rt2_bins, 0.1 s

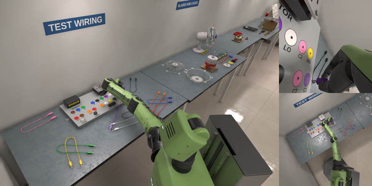R 197 -844 77, -73 -12 -67, 11 -99 6, 1, tips 15 35 124, 17 57 125, 6 45 63, -10 43 56. Base. Camera 290 337 957, -15 -78 -61, -99 12 9

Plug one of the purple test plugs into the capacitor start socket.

0 128 128 128 128 128 128 253 128 128 128 128 128 128 128 128 128 128 128 128 128 128 128
